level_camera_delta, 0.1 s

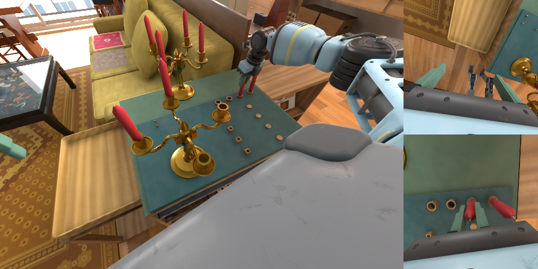R 201 433 629, -11 98 18, 84 0 55, 20. L -369 222 93, 0 100 0, 85 0 53, 110. Base. Head -32 54. Camera 528, 0 81 59, 100 0 0

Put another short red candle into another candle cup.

R500489500500500500490 B500500500
